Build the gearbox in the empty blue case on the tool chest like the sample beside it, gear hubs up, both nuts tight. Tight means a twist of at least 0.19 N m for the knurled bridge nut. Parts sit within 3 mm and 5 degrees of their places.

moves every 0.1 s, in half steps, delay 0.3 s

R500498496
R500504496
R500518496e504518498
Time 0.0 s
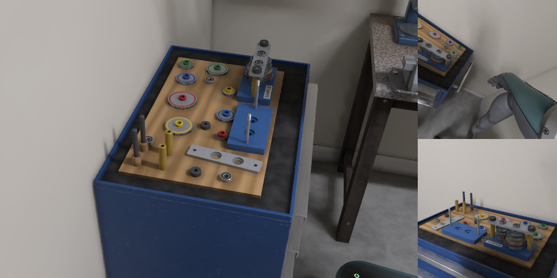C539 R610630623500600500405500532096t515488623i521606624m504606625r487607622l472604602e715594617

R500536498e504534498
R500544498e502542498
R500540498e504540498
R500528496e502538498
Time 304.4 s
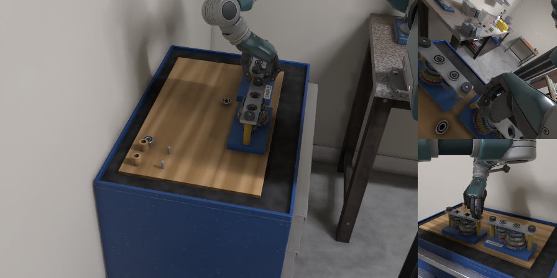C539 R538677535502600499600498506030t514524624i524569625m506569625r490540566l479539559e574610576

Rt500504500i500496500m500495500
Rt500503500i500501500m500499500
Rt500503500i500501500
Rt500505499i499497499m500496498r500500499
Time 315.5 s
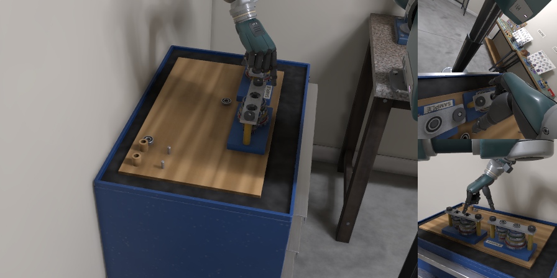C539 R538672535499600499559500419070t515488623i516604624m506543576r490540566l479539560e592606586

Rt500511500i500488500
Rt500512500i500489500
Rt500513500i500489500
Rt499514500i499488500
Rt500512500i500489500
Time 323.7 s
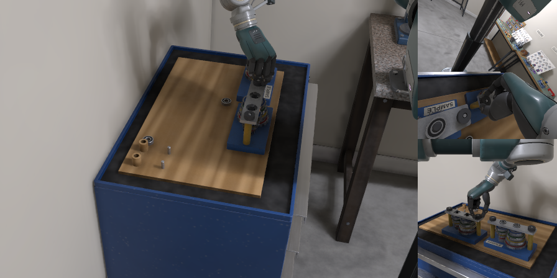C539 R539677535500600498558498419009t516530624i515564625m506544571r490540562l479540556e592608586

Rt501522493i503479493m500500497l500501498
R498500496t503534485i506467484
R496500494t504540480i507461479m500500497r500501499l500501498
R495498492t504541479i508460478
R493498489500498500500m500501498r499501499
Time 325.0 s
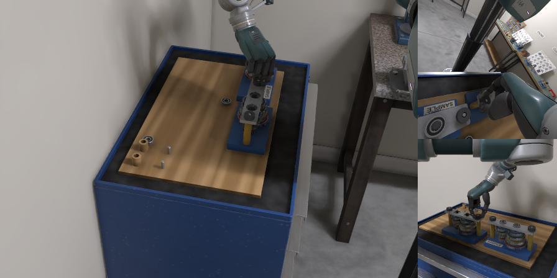C539 R539677535501600498559498419008t518531624i516563625m506545563r490542556l478542551e590608585

hold
R491498489500518502500
R489498491500532502500
R489498491498528502500
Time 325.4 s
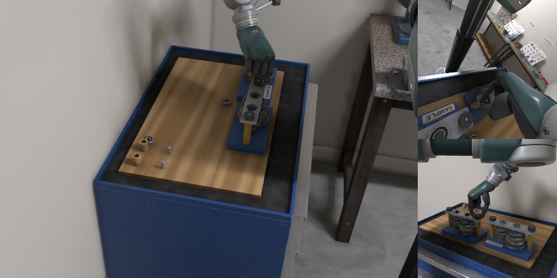C539 R539677535501600498547498412008t516531624i516563625m506545563r490542556l478542551e593608587

hold
hold
R485500489500506504500
R483498489500508504500
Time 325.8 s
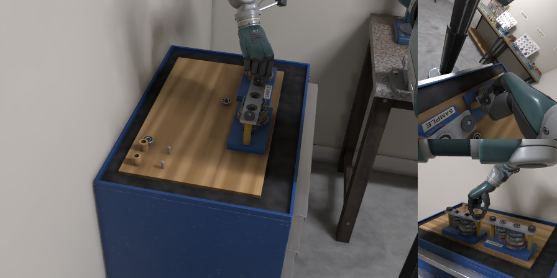C539 R539677535501600498534498406008t513531624i517563625m506545563r490542556l478542551e597608588

R483498491
hold
hold
R481498491500516502500
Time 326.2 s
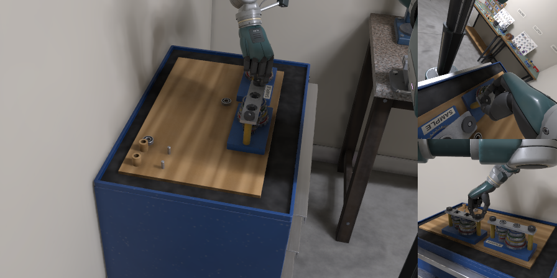C539 R539677535501600498531497405008t513531624i517563625m506545563r490542556l478542551e597609588

R479498491500526502500e516494507
R479498491500520504500
hold
hold
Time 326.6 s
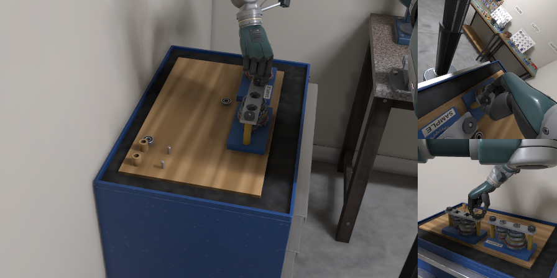C539 R539677535501600498525497403008t513531624i517564625m506545563r490542556l478542551e598609589

hold
R506498502t508524486i507470481r500501499
R502494500500502502500t507513494i504480490m500500502r500500501l500499501
R498498498t505491503i500501499m500499503r500499504l501497503
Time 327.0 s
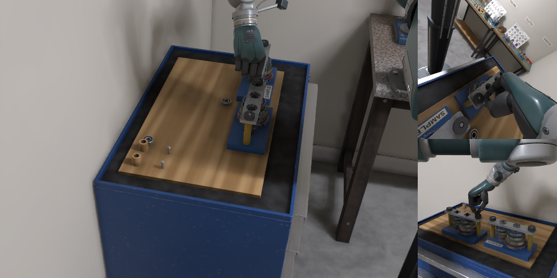C539 R534677532500600498520498402000t512548618i517553622m506545563r490542556l478542551e598608588

R500500498500500500500t504475506i499517502m500499509r500499506l501498507
R504498498t503475505i499518502m500499506r500499505
R508494499t501479504i498518503l500500505
Ri499508501m500500502r500500502l500500502
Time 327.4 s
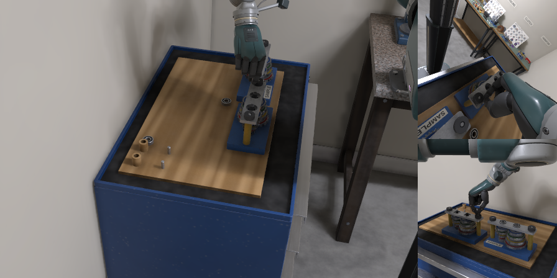C539 R534676533499600497518497402000t513544620i517555623m506544565r490541559l478540553e598608589

Rt500497500i500502500m500500502r500500502l500500502
Ri500499500m500500502r500500502
Rt500501500m500500502r500500502
R502496496m500500502
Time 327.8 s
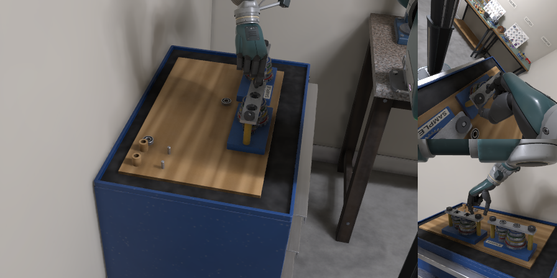C539 R535676534499600497519497402023t515520625i515574626m506544571r490541563l478539559e599608589

R503480492500498500500r500499501
R501466482500494500500i500499500
R495472450500482500500t500501500
R492486415500470500500e434492473
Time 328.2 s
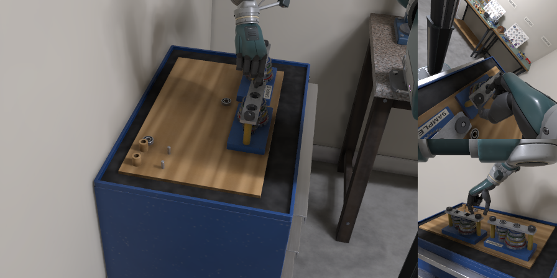C539 R535675533499600497519497402022t515521624i515573626m506544574r490541565l478539560e599608589

R489498393502460500500e409492458
R490500389502458500500e405496449
R491500393500460500500e410500444
R495500405500464500500
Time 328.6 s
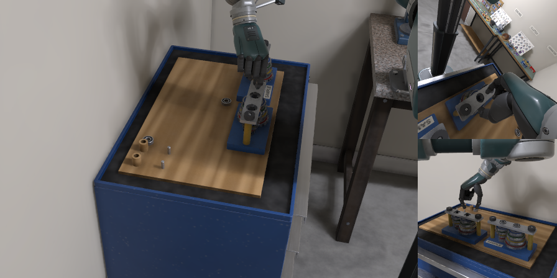C539 R534671522500600497534497406021t515522625i515572626m506544574r490540566l478539560e592606586

R497508430500472500500
R499516454500482500500
R500524478
R501526492
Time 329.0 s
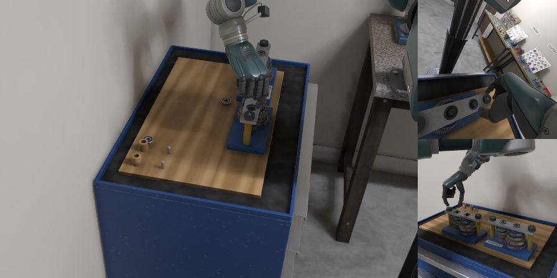C539 R532671501501600498559498419021t515522625i515572626m506544574r490540566l478539560e573605575

R502518498
hold
hold
R502500496
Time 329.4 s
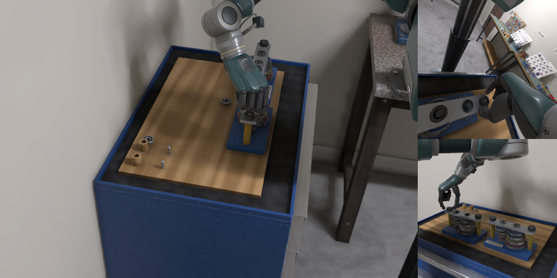C539 R531676497501600498563498422021t515522625i515572626m506544574r490540566l478539560e567608570

hold
hold
R502500498
hold
R502500498
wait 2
R504502498t500502499i500497499
Rt500507499i500492499m500500499r500501499l501500498
R504502496t500505500i500494500m500500501r500500501l501500500
Rt499509500i500491500r500500501
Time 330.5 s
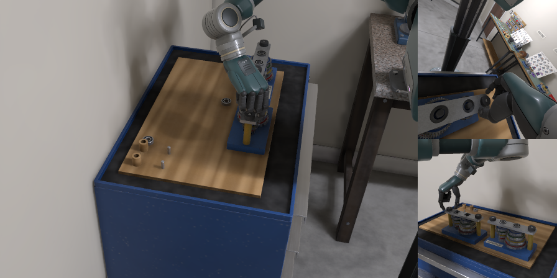C539 R531677497501600498563498422021t515522625i515572626m506544574r490540566l478539560e567609570

Rt500509501i501490501m500500501r500500501
Rt500501500i500498500
Rt501506498i501493497m500500497r500500498l500500498
Rt501512495i502487494r500500497
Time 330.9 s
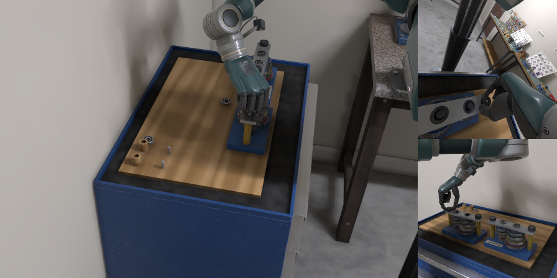C539 R532677497501600498562498422011t515528624i515565626m506543575r490540566l479539560e567609570

Rt501516494i502485494m500500497l501500497
Rt501517495i502484495m500500497r500500497l501500497
Rm500500497r500500497
R500500496m500500497l500500498
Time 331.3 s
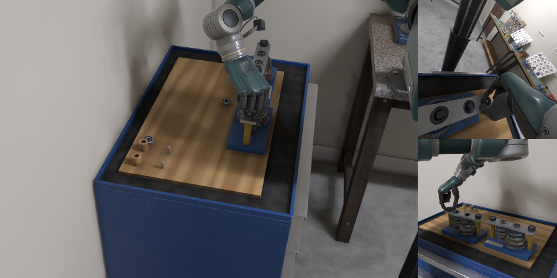C539 R532677497501600498563498422009t516529624i516563625m506544572r490540564l479539558e567609570

Rt500510497i502489497m500500497r500500497l500500498
Rt500509498i502490497m500500497l500500498
Rt500510497i502489497m500500497r500501497l500501498
Rt500513497i502487496m500500497l500501498
Rt501519494i503482493m500500497
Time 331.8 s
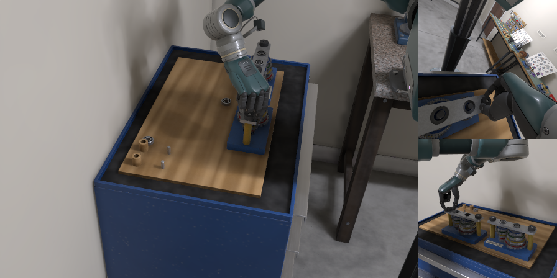C539 R532677497501600498562498422008t516530624i515563625m507544569r490540561l479539555e567609570

R498500496t502531487i505470486m500501498r500501499l500501499
R496500494t504539480i507462479l500501499
R493500491500502500500t504539480m500501499r500501499
R489498487500508502500i507463479r499501499
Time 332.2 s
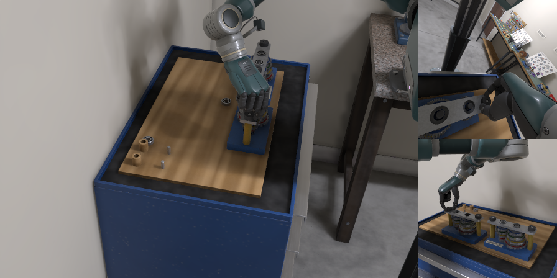C539 R532677497501600498562498422009t516530624i516563625m507544565r490541558l479540553e567609570

R479496489500522504500t498522488e506490506
R477496490500530504500i506469481r499501499l500500499
R476496492500522504500t497520489i506469481r500501499
Ri507468481
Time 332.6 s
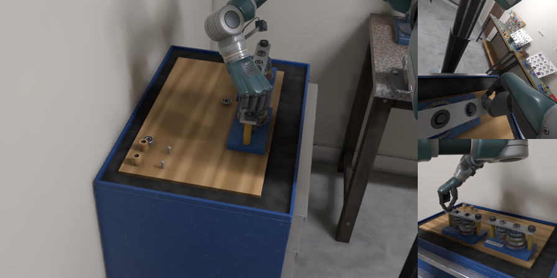C539 R533678497502600498561497421000t523549617i517554623m507545563r490542557l478541552e567610570

Rt496520488i506469481
Rt496519489i506470482
R480498503t497516492i506471483
R493498512t495505498i504480490m500500502r500499502l501499501
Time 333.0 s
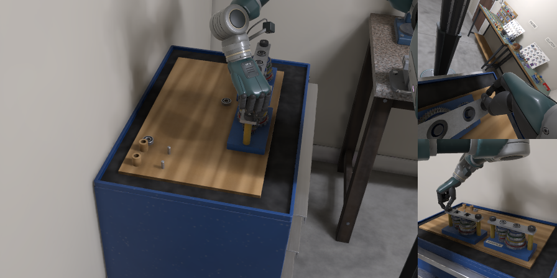C539 R533678495502600498551498414000t525551617i517552622m507545563r490543556l478541551e569608571

R507498521500502502500t491483506i501500499m500498504r500499504l501498505
R509496521t490469508i499515502m500499507r500499506l501497506
R507498515t490469507i499516501r500499505l500499507
R504500506t490466507i498514501m500500503r500500502l500500504
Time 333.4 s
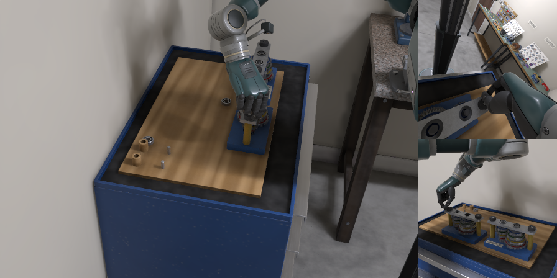C539 R532677494501600498550498414000t525555617i516554624m507545563r490542556l478541551e569608572

Rt491474502i499506500m500500502r500500502l500501503
R501500492502494500500t498493500m500500502r500500502
R499498492502488500500t501502500i500499500l501500501
R494498494500480500500t502506500m499500502r500500502
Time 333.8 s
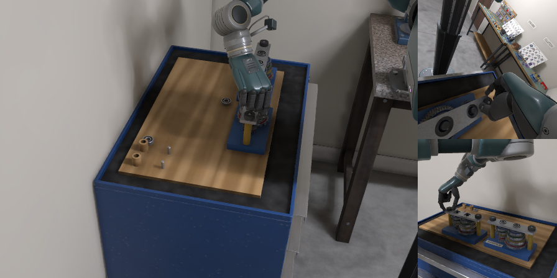C539 R533677498500600497549498413010t518531623i516568625m507544570r490541562l478539558e572608574

R492500493500476500500t501505500m499500502
R494500494500482500500r500499501
R498500496m500500502r500499501
hold
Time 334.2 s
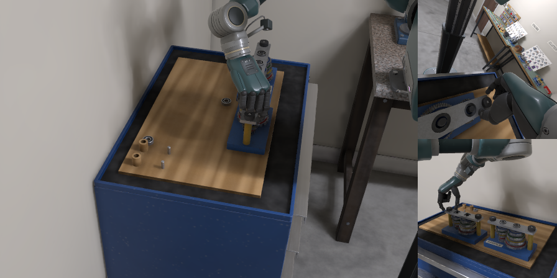C539 R533677497500600498554498416024t514519624i515572625m507544572r490541564l479539560e569608572

hold
hold
Rt500502500i500497500
Rt500507500i500492500
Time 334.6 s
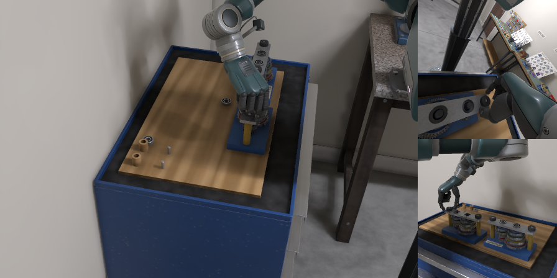C539 R532677497501600498563498422020t515523624i515572625m506543574r490540566l479539560e567609570

R500500496t500511500i500488500
Rt500511500i501488500
Rt500501499i500498499
Rt501507497i502492496m500500498r500500498l500500498
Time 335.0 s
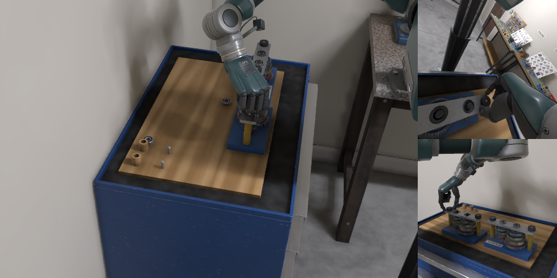C539 R532677497501600498563498422017t515525624i515569625m506543574r490540566l479539560e567609570

Rt501514495i502486494m500500497r500500497
Rt501516495i502485495l501500497
Rt502519494i503481494m500500497r500500497
Rt504531487i506470486m500500497r500500497l501500497
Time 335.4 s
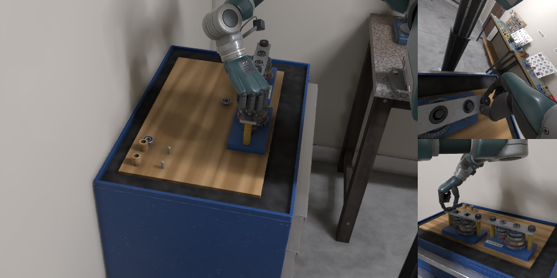C539 R532677496501600498563498422011t515528624i516564625m506544574r490540565l479539559e567609570

Rt504538482i507464481m500500497
R498500496t504539481i507462479m500500497r500500497l500500498
Rm500500497l500500498
R494500494500502500500m500500497r500501497l500500498
R493500491500504500500i507462479m500500497l500501498
hold
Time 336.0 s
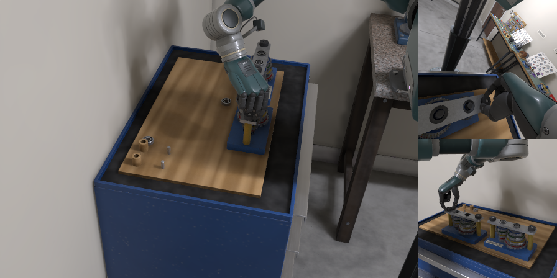C539 R532677497501600498563498422008t516530623i516563625m506544569r490540560l479539555e567609570

Rm500501497r499501499l500501499
hold
hold
R495498492500518502500r500501499l500501499e509490511
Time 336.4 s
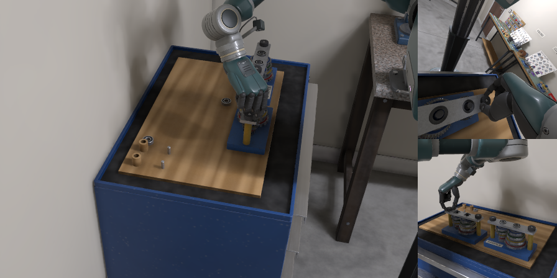C539 R531677497501600498561498421008t516531623i516563625m506544565r490541558l479540552e567609570

R495498492500532502500
R495498492500526502500
R493498491
hold
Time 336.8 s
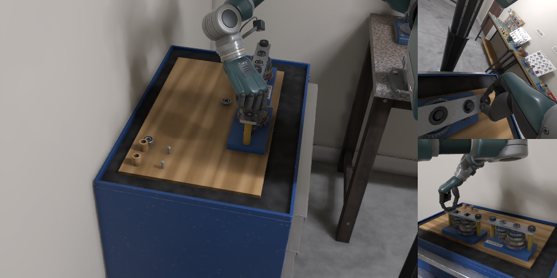C539 R531677496501600498558498419008t516530624i516563625m506545563r490541557l478541552e567609570

hold
R491498491500512502500t507539481r500501499
R487498491500520502500
R489498491500516502500
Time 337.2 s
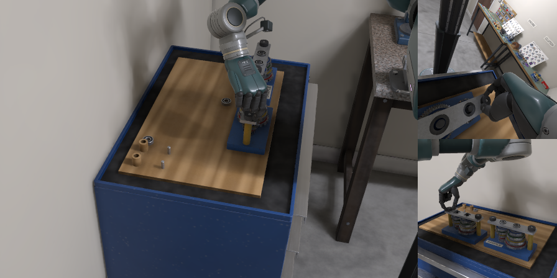C539 R532677496501600498549498413008t514530623i517563625m506545563r490542556l478542551e569608572

hold
hold
R496498496
R502498498t505531487i504470486
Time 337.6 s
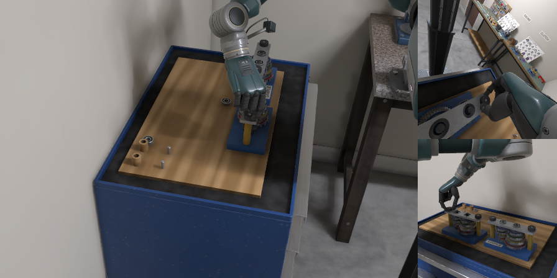C539 R531677496502600498543498410009t515530624i517563625m506545563r490543556l478542551e570608573

R502498496500504502500t502511497i501489497
R500498496t501499500i500501500
Rt501499500i500502500
Rt501499500i500502500
